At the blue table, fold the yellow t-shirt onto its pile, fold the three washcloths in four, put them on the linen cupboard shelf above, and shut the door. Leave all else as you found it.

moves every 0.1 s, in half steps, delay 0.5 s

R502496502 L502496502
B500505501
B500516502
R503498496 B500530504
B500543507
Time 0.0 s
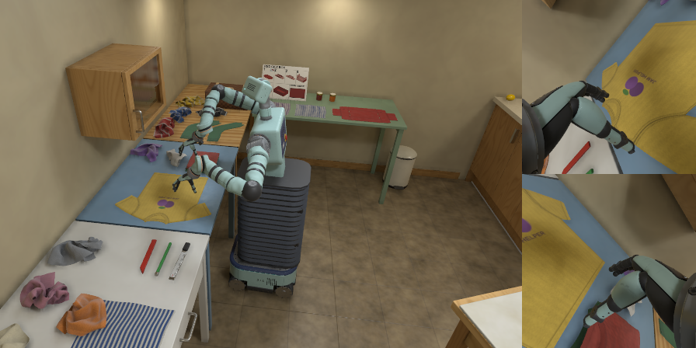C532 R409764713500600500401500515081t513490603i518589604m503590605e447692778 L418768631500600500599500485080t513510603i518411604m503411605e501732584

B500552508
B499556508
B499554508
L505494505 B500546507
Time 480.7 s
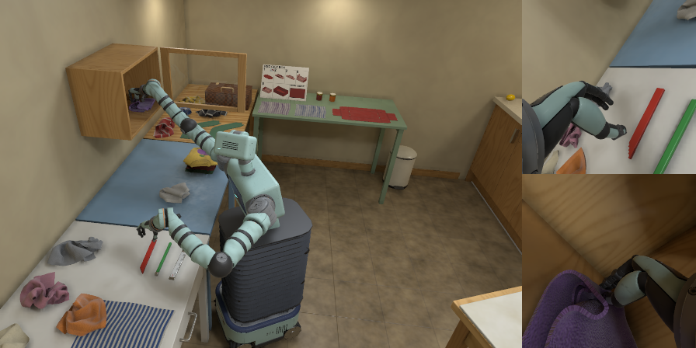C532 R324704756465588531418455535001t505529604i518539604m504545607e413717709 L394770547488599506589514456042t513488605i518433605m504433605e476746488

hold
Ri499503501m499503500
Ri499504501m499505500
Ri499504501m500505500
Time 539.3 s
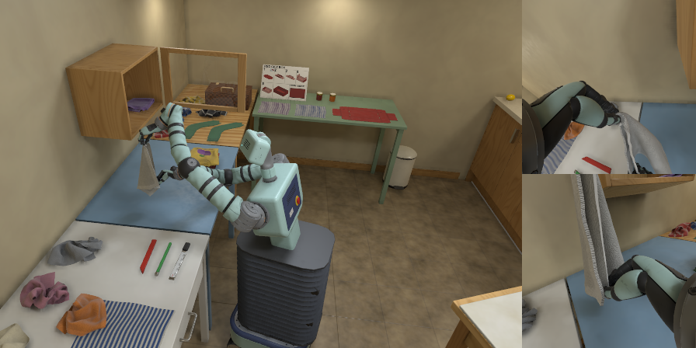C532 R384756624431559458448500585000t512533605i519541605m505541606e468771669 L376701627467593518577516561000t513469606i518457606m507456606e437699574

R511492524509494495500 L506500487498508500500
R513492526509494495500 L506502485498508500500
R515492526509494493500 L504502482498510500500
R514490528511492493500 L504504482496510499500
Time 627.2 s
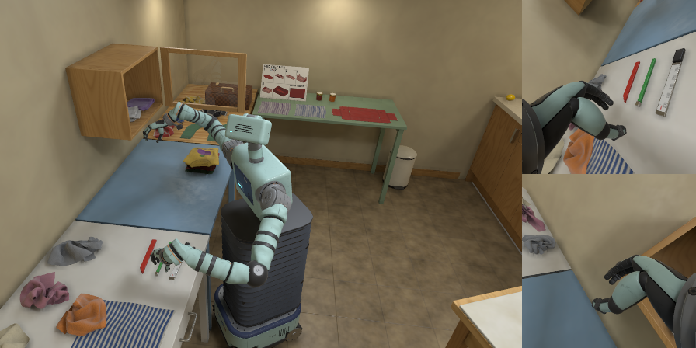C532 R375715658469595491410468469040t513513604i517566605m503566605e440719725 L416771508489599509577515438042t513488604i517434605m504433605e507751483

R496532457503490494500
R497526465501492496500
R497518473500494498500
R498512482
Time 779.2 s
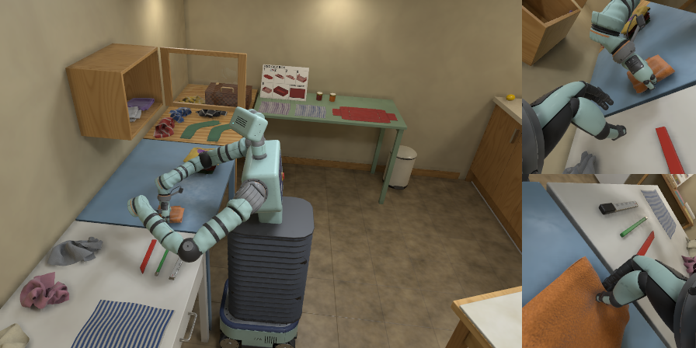C532 R398801610499597524502524403006t512524605i516542605m504543606e437753682 L381770577496599513533514407042t512488604i518433605m504433605e445748507

R501482508498502500500e501502504
R501472510498504500500
R500462512498506500500
R502452514496506499500
R502446518496506499500
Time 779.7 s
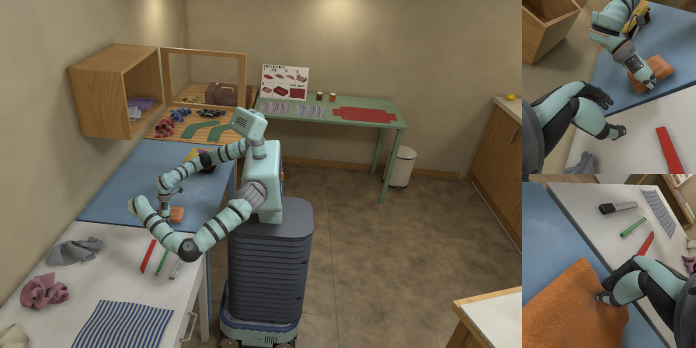C532 R398801610499597524502524403005t512524605i517541605m504542606e437753682 L381770577496599513533514407042t512488604i518433605m504433605e445748507

R501446520496508499500
R501446526494510499500
R502446531492512501500
R502446533490512501500
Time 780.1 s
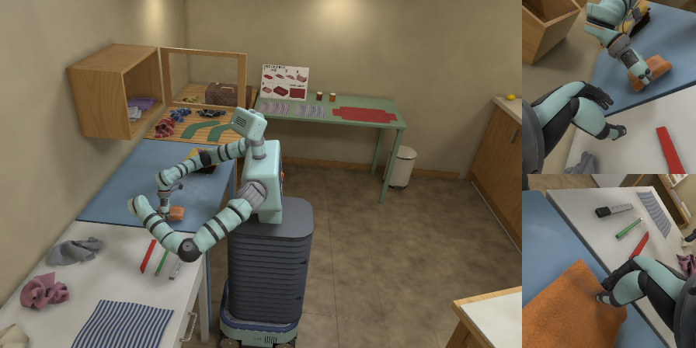C532 R397796612500597523500523403005t512524605i517541605m504542606e437751684 L381770577496599513533514407042t512488604i518433605m504433605e445748507

R501446536490512501500
R503448537492512501500
R501452534490512501500
R500458532490512501500
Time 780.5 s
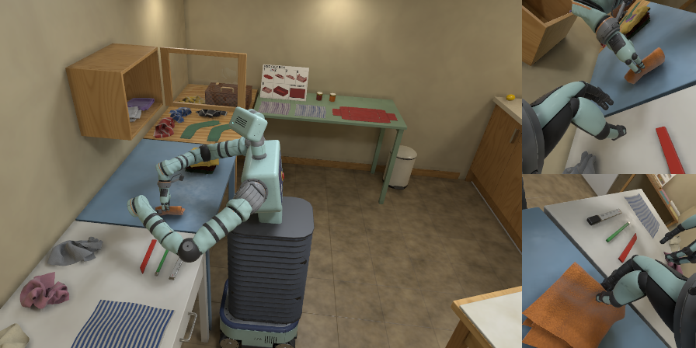C532 R397784616501598519494519402005t512524605i517541605m504542606e436746691 L381770577496599513533514407042t512488604i518433605m504433605e445748507

R498462528492514501500
R497464524492516503500
R495466524492518503500
R493470521492518503500
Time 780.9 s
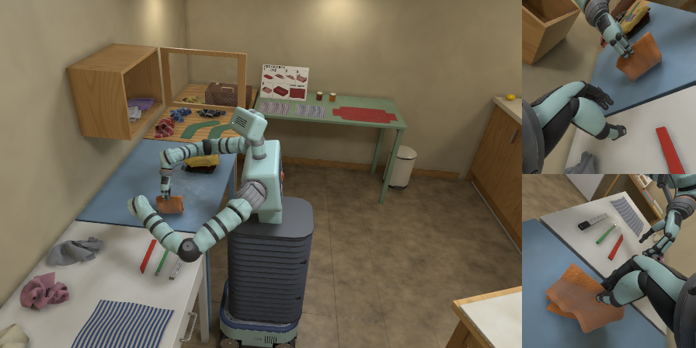C532 R397773624501599512484512402005t511525605i518541605m504543606e438742700 L381770577496599513533514407042t512488604i518433605m504433605e445748507

R493470519492518503500
R491472519491518505500
R489474519491518505500
R488478517492518503500
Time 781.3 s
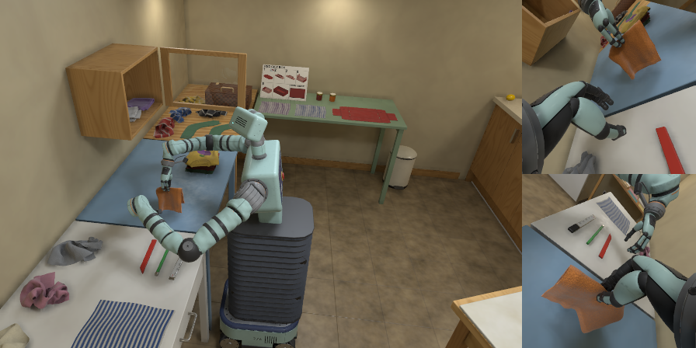C532 R396765629501600505474505404005t510525605i518541605m504543607e441739708 L381770577496599513533514407042t512488604i518433605m504433605e445748507

R488482513492516503500
R489486511494514503500
R491490507494510503500
R496492503496506501500
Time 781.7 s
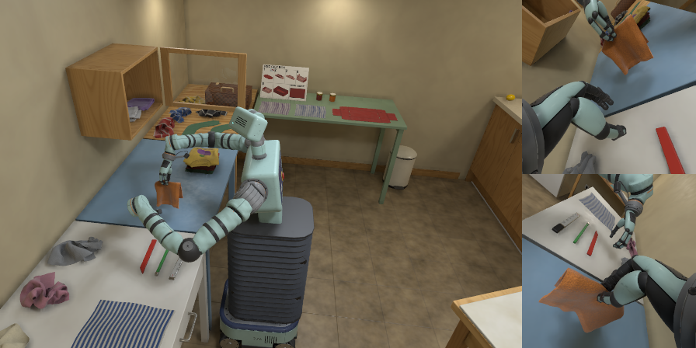C532 R394759634498600498460498408005t510525605i518541605m504544607e443737713 L381770577496599513533514407042t512488604i518433605m504433605e445748507

R499494504498504502500
hold
hold
hold
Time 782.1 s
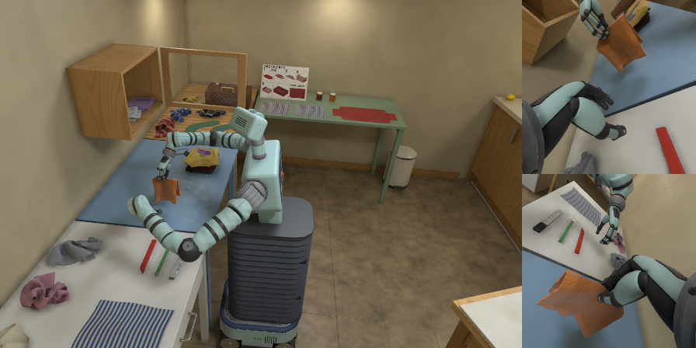C532 R391755636496600493449492414005t509526605i518541605m504544607e445737716 L381770577496599513533514407042t512488604i518433605m504433605e445748507

hold
hold
hold
hold
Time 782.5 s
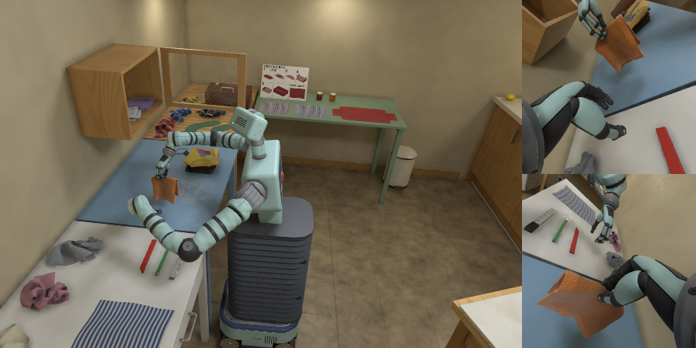C532 R390755637494599491447489416005t509526605i518541605m504544607e446737716 L381770577496599513533514407042t512488604i518433605m504433605e445748507

hold
hold
hold
hold
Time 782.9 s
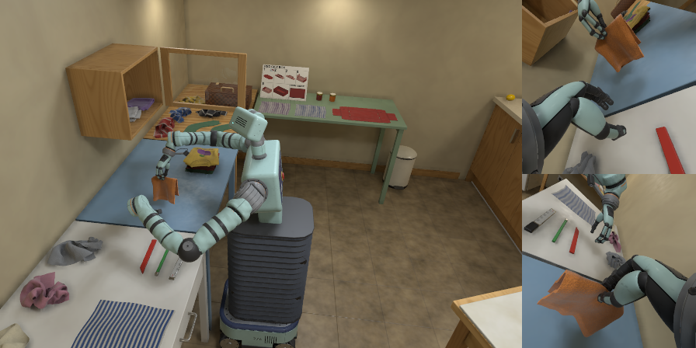C532 R390755637494599491447489416005t509526605i518541605m504544607e446737716 L381770577496599513533514407042t512488604i518433605m504433605e445748507

hold
hold
hold
hold
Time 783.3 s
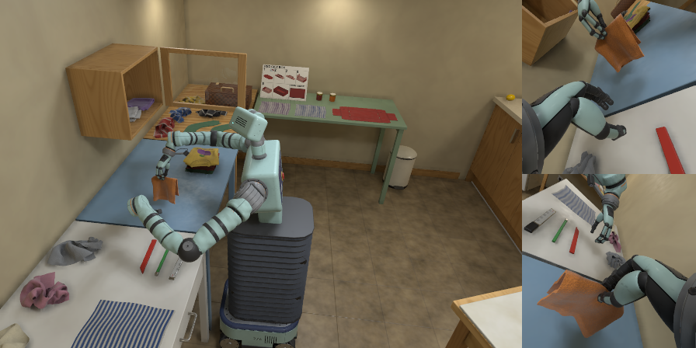C532 R390755637494599491447489416005t509526605i518541605m504544607e446737716 L381770577496599513533514407042t512488604i518433605m504433605e445748507

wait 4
R503498504500502500500 B500500501
R503498506 B500500503
R505496509500502500500 B500500505
R504496513500502500500 B500500507
R506496515500504500500 B500500508
R506496517500504500500 B501499509
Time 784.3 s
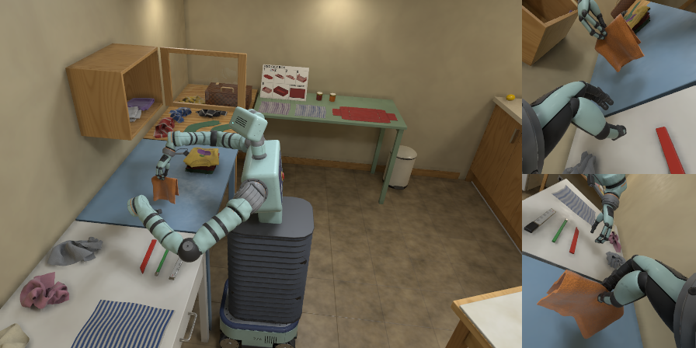C532 R390755637494599491447489416005t509526605i518541605m504544607e446737716 L381770577496599513533514407042t512488604i518433605m504433605e445748507

R507496521500504500500 B501499511
R507498525500506500500e513508512 B500500513
R509498525500506500500e512508514 B500500514
R511496526500506500500 B500500515
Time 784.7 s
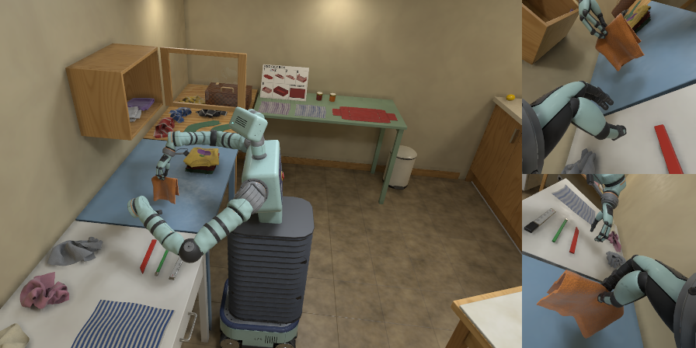C532 R390755637494599491446489416005t509526605i518541605m504544607e445737717 L382770575496599513534514407042t512488604i518433605m504433605e447748506

R508498529500506500500 B500500516
R508496531500506500500 B501499518
R510496534500508500500 B501499519
R509498538500508500500 B500500520
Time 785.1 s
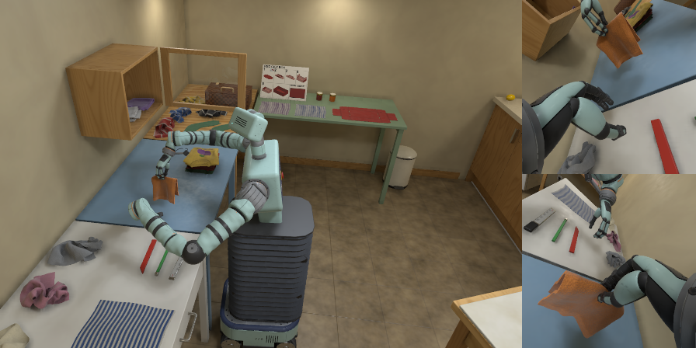C532 R390755637494599491446489416005t509526605i518541605m504544607e444737718 L383770571495599513537514408042t512488604i518433605m504433605e450748504

R511498536500508500500 B500500520
R513496536500508500500 B501499521
R513496540500510500500 B501499522
R511498542500510500500 B500500523
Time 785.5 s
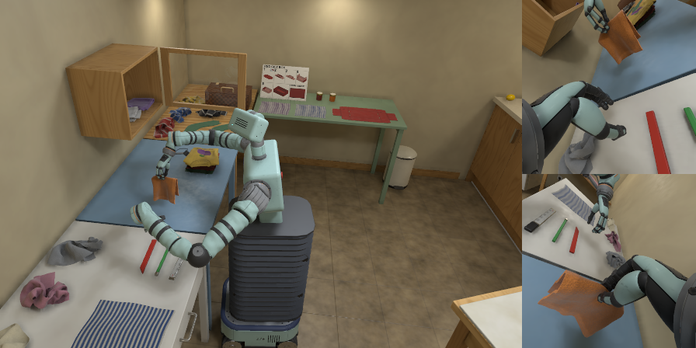C532 R390755637494599491446489416005t509526605i518541605m504544607e442737719 L385770564494599513542514410042t512488604i518433605m504433605e456748501

R511498542500510500500 B500500524
R513496540500508500500 B501499524
R513496542500508500500 B501499524
R512498544500510498500 B501500524
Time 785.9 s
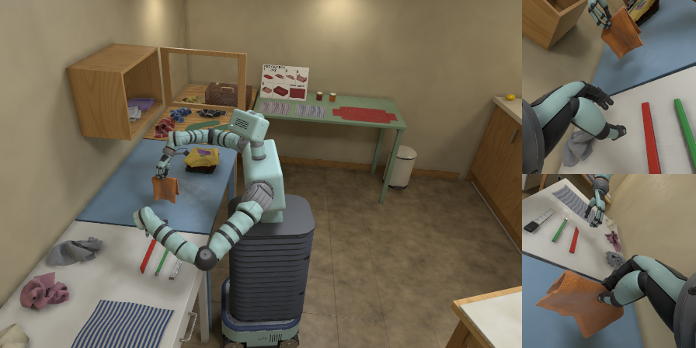C532 R390755637494599491446489416005t509526605i518541605m504544607e441736721 L388770556494599512547514413042t512488604i518433605m504433605e463748497

R512498544500510500500 B500500524
R513496540500510500500 B500499524
R513496540500510500500 B501499524
R513496542500510500500 B501500523
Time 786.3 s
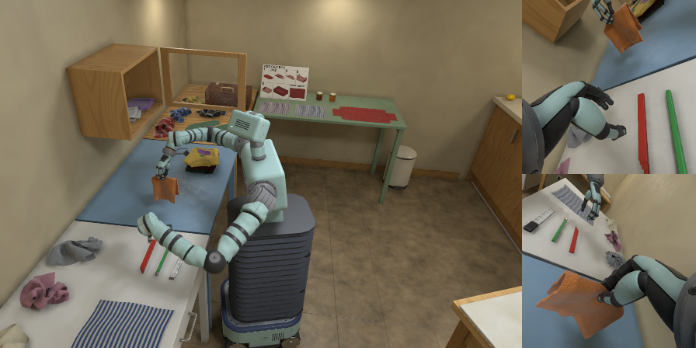C532 R390755637494599491446489416005t509526605i518541605m504544607e439733723 L392770547493599512554514417042t512488604i518433605m504433605e471748493

R511498542500510500500e533486527 B500500523
R511498540500508500500 B500499523
R513496540502508500500 B501499522
R511496540500508500500 B501500521
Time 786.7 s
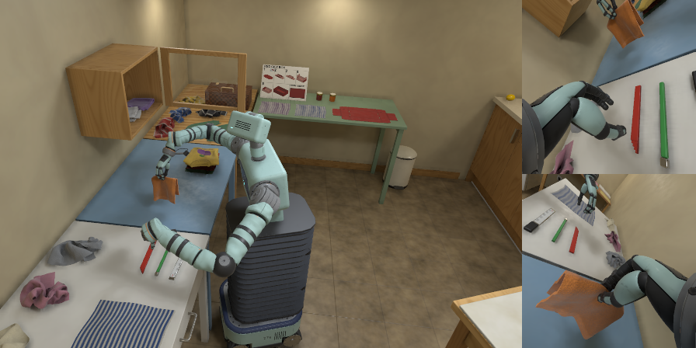C532 R390755637494599491446489416005t509526605i518541605m504544607e439730724 L397770538492599511560514421042t512488604i518433605m504433605e480748490

R509498536500508500500 B501500520
R512498532500508500500 B500499520
R512498534500508500500 B500499519
R510496534500508500500 B500500517
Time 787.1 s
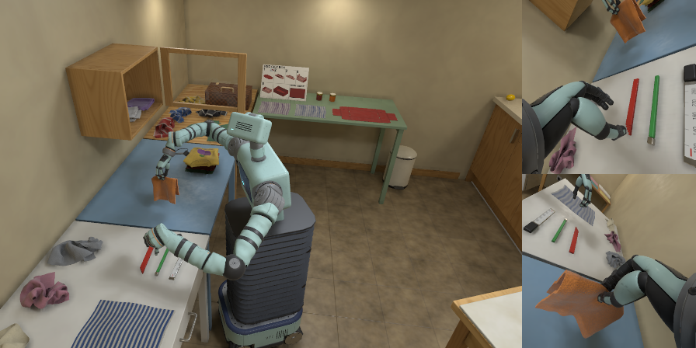C532 R390755637494599491446489416005t509526605i518541605m504544607e438726725 L403771529491599511565514425042t512488604i518433605m504433605e488748488

R508496529500506500500e527468512 B501500516
R508496527500506500500e525474509 B501500515
R509498525500506500500e525484511 B500500514
R509498521500504500500 B500500512
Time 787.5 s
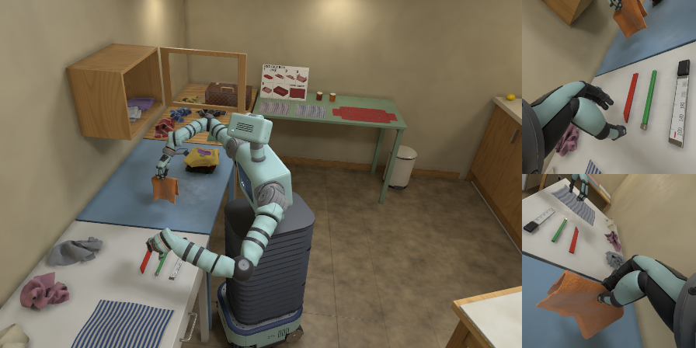C532 R390755637494599491446489416005t509526605i518541605m504544607e439718726 L408770522491599510570514430042t512488604i518433605m504433605e496748486

R510496519500504500500 B500499511
R506496519500504500500 B500499509
R504498517 B500500508
R504498513500502500500 B500500506
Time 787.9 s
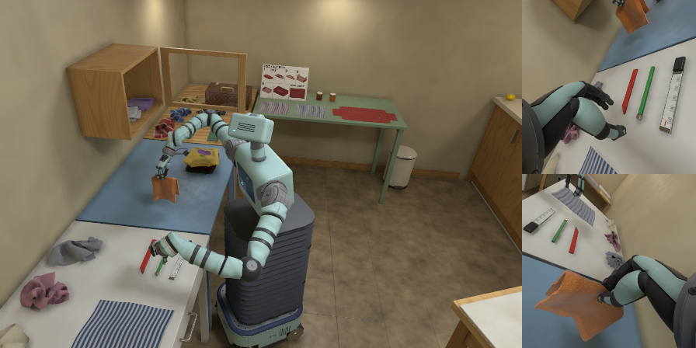C532 R390755637494599491446489416005t509526605i518541605m504544607e440709725 L413770517490599510573514433042t512488604i518433605m504433605e502748485

R505496507 B500500505
R505496505500502500500
hold
hold
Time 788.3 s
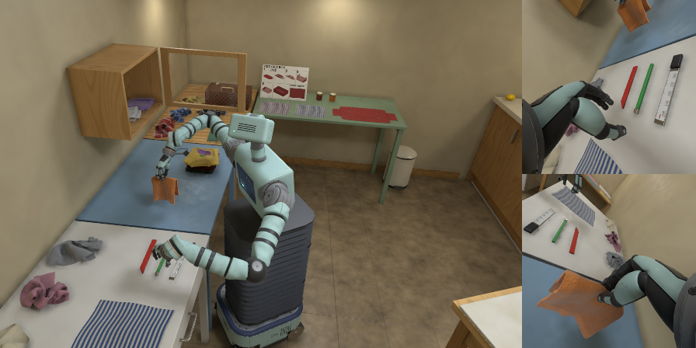C532 R390755637494599491446489416005t509526605i518541605m504544607e440714725 L416770513490599509576514436042t512488604i518433605m504433605e507748485

hold
hold
hold
hold
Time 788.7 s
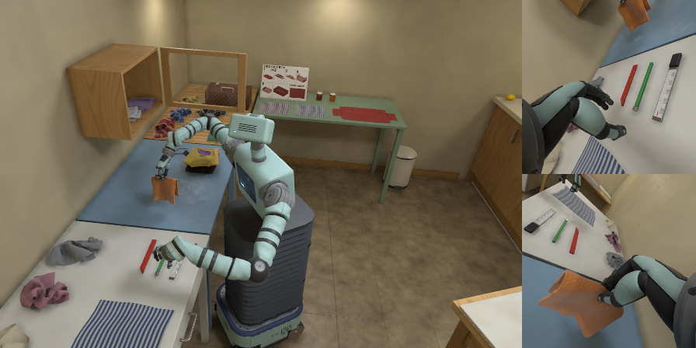C532 R390755637495599491446489416005t509526605i518541605m504544607e439717725 L418770512490599509576514437042t512488604i518433605m504433605e509748485

hold
hold
hold
hold
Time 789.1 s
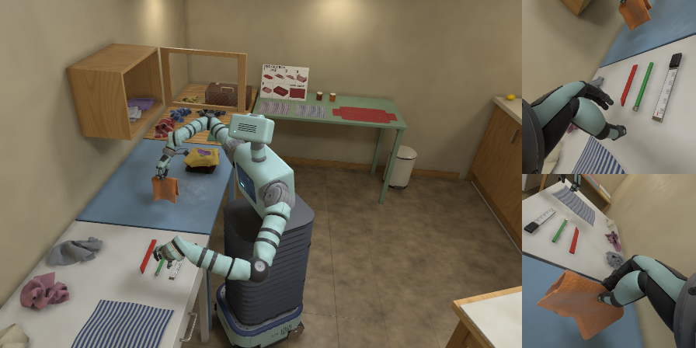C532 R390755637495599491446489416005t509526605i518541605m504544607e439717725 L417770512490599509576514437042t512488604i518433605m504433605e509748485

hold
hold
hold
hold
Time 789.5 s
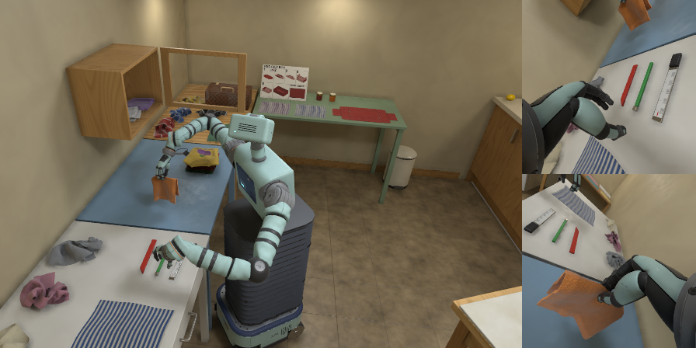C532 R390755637495599491446489416005t509526605i518541605m504544607e439717725 L417770512490599509576514437042t512488604i518433605m504433605e509748485

hold
hold
hold
hold
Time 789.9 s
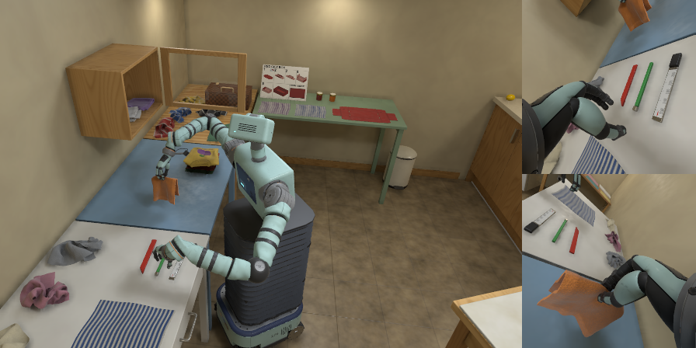C532 R390755637495599491446489416005t509526605i518541605m504544607e439717725 L417770512490599509576514437042t512488604i518433605m504433605e509748485

R502496502
R500494502500504502500
R496494503498506502500
R491492505497508504500
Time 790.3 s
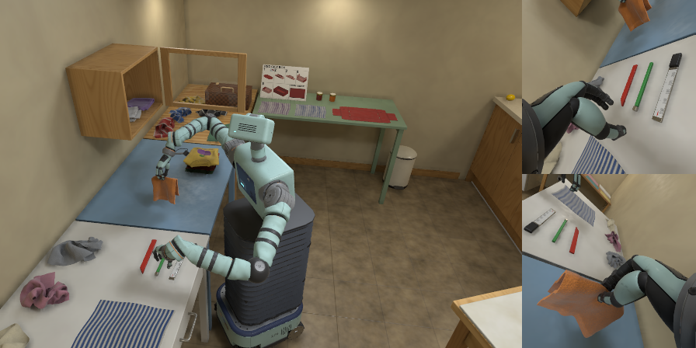C532 R390755637495599491446489416005t509526605i518541605m504544607e439717725 L417770512490599509576514437042t512488604i518433605m504433605e509748485

R487488508496512503500
R486486512495516505500
R484482514495520505500
R482478516495520507500
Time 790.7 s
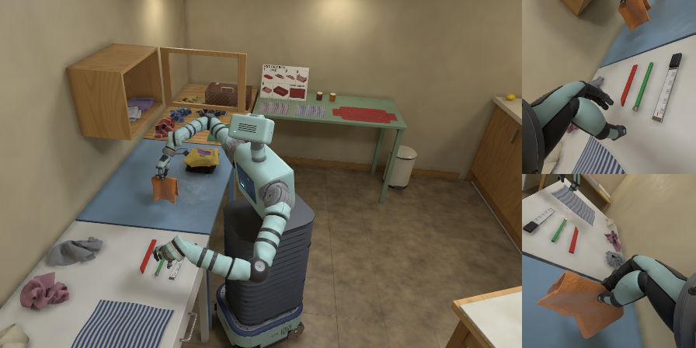C532 R390755637494599491445489417005t509526605i518541605m504544607e440717725 L417770512490599509576514437042t512488604i518433605m504433605e509748485

R481476520495522507500
R483474522495522507500
R483472522495522507500
R485470522495522507500
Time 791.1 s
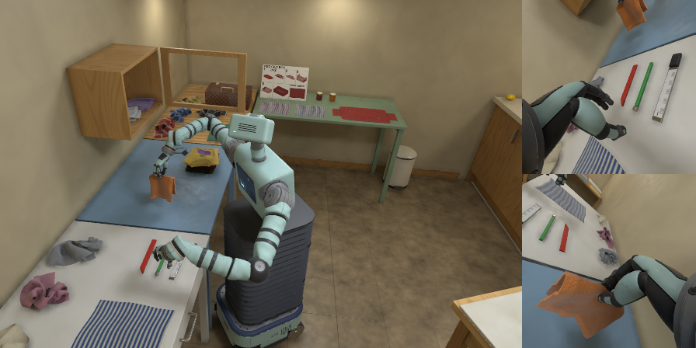C532 R386753639491599489438485423004t508526605i518541605m504544607e441718726 L417770512490599509576514437042t512488604i518433605m504433605e509748485

R487470524495522507500
R488468527495522507500
R493466525495522507500
R493464525495522507500m500488494
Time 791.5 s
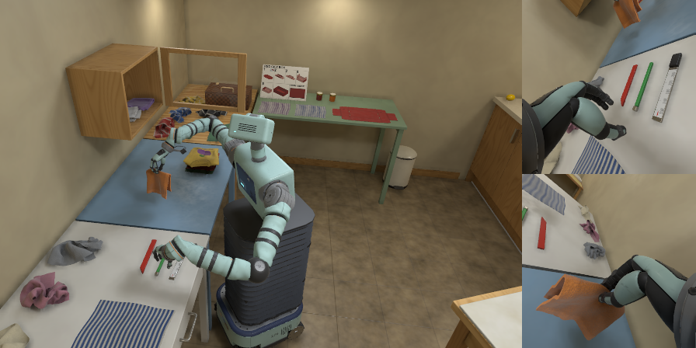C532 R382748643484598487428479434004t507526605i518541605m504545607e442721727 L417770512490599509576514437042t512488604i518433605m504433605e509748485

R494462527495522507500
R496460532493520507500
R499456536493518507500t509524492
R501452540493518505500
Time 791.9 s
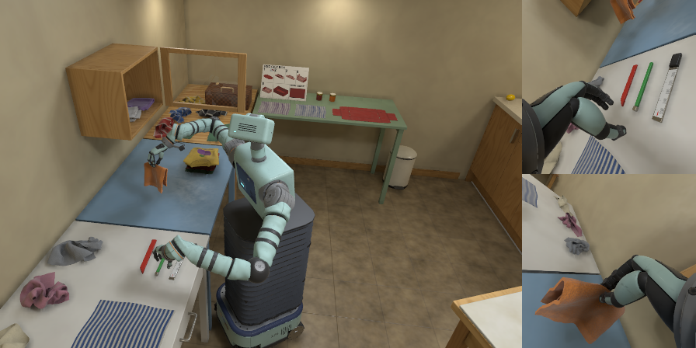C532 R378742648477596486419473448004t506527604i518541605m504545608e444723729 L417770512490599509576514437042t512488604i518433605m504433605e508748485

R500450542495520505500
R500448544495520507500
R500444542493518507500
R503442541493518507500i499487494
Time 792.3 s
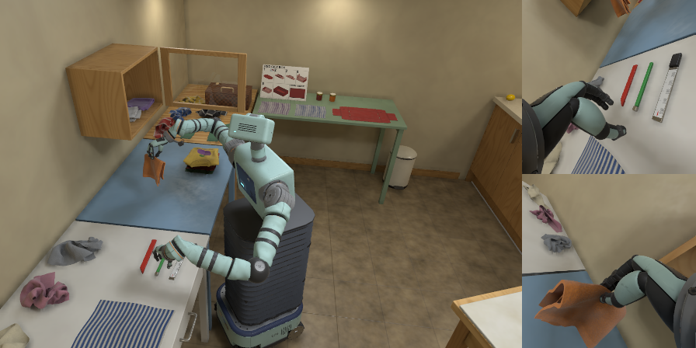C532 R376734654469594486413466463004t505527604i518541605m502545608e447725730 L417770512490599509576514437042t512488604i518433605m504433605e508748485

R501444538495520507500
R499444536495520505500
R498444532493518505500
R498446528493516505500
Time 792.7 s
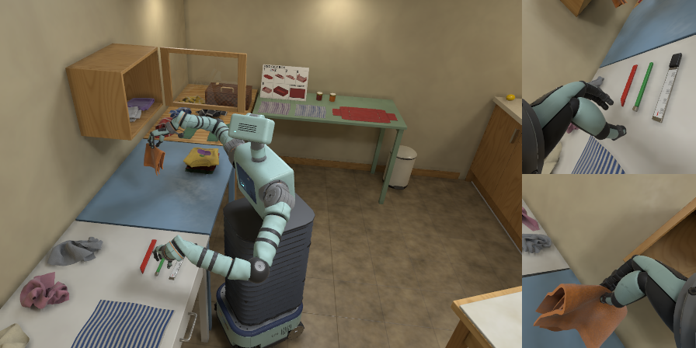C532 R375724664463592486411461478003t505527604i517541605m502545608e449726731 L417770512490599509576514437042t512488604i518433605m504433605e508748485

R499448524494514503500
R499454520494514503500
R500462516496512503500
R500470512497508504500
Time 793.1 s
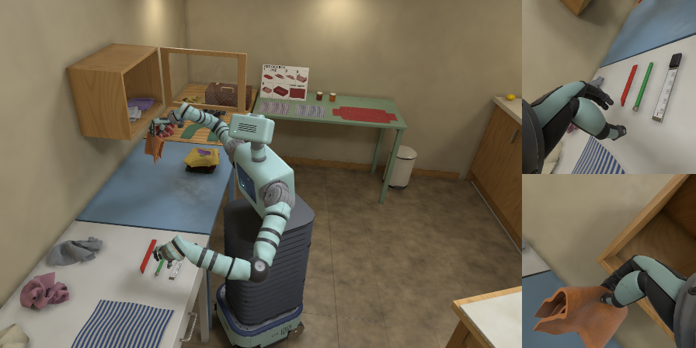C532 R374712673457590487410456493003t504527604i516540605m502545608e450724731 L417770512490599509576514437042t512488604i518433605m504433605e508748485

R503478508498506502500
R503486504
R502492502
hold
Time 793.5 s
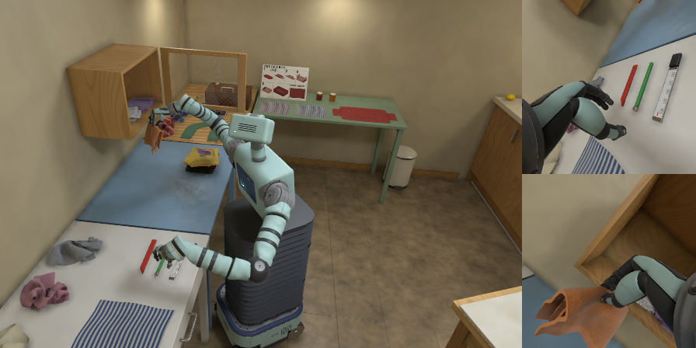C532 R373701678454588487411454505003t503527604i516540605m502545608e448720730 L417770512490599509576514437042t512488604i518433605m504433605e508748485

hold
hold
hold
R504496499
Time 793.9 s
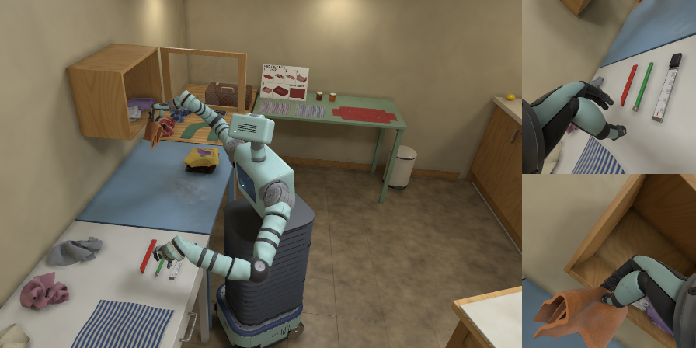C532 R373697680452587488412453510003t503527604i516540605m502545608e448718730 L417770512490599509576514437042t512488604i518433605m504433605e508748485

R504496497
R504498497
hold
hold
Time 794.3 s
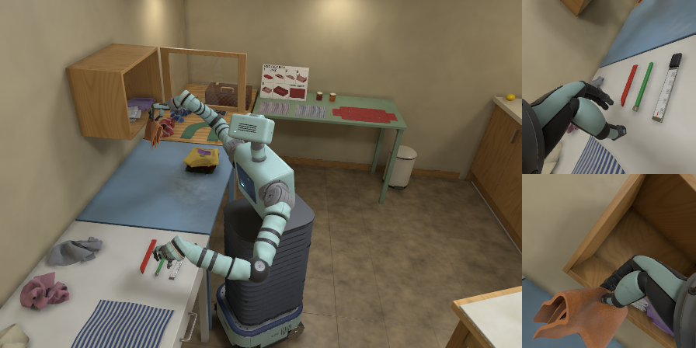C532 R373697680452587488412453510003t503527604i516540605m502545608e448718730 L417770512490599509576514437042t512488604i518433605m504433605e508748485

R504496501
hold
hold
hold
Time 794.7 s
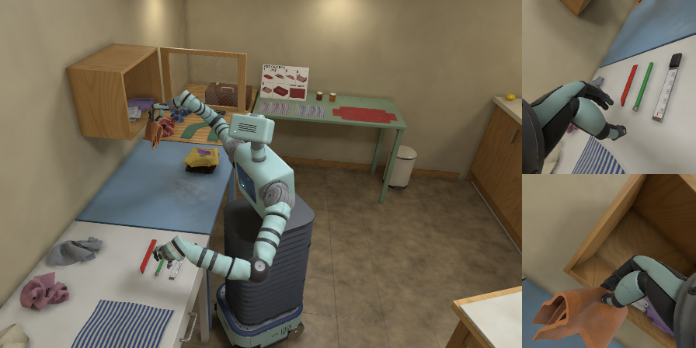C532 R373697680452587488412453510003t503527604i516540605m502545608e448717730 L417770512490599509576514437042t512488604i518433605m504433605e508748485

R502496500500504500500
R502496500502508500500
R502496500502512500500
R500496502502516500500
R496494503502518500500
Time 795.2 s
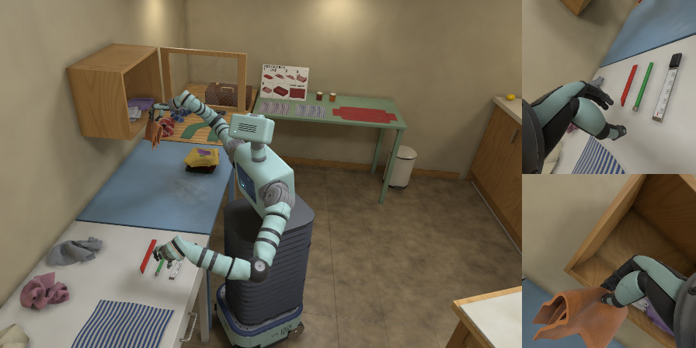C532 R373697680452587488412453510003t503527604i516540605m502545608e448718730 L417770512490599509576514437042t512488604i518433605m504433605e508748485

R494496503502520500500
R492496503502520500500
R488496502502520500500
R483496504504520501500
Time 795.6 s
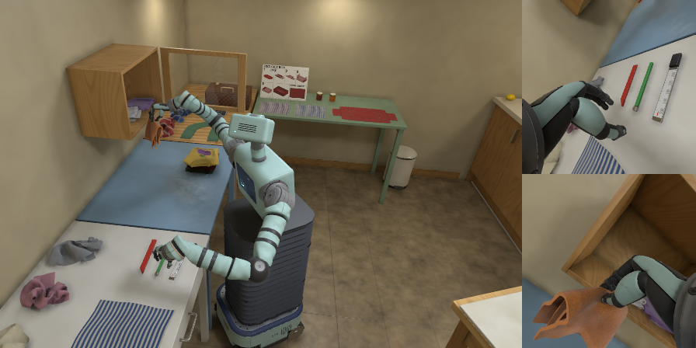C532 R373697680452587491413453514003t503527604i516540605m502545608e447716730 L417770512490599509576514437042t512488604i518433605m504433605e508748485

R481496504504520501500
R475496503504520499500
R469496504504518499500
R475496503502514500500
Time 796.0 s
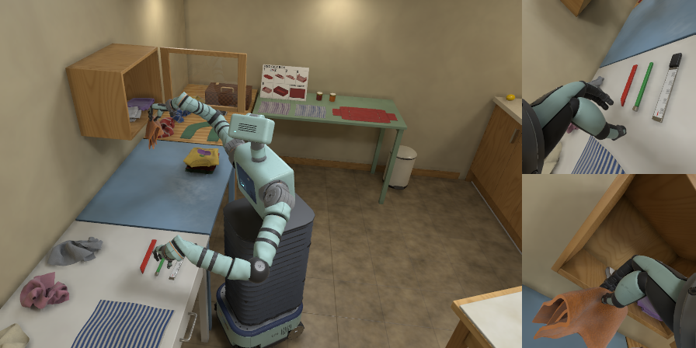C532 R371697681451587499416453526002t502528604i516540605m502545608e446711728 L417770512490599509576514437042t512488604i518433605m504433605e508748485

R486496502500508500500
R494496501500504500500
hold
hold
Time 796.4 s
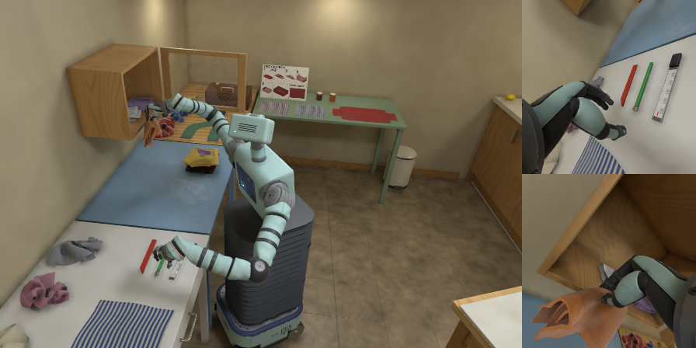C532 R365697682453588509420453537002t502528604i516539604m502545608e443704725 L417770512490599509576514437042t512488604i518433605m504433605e508748485

hold
hold
hold
hold
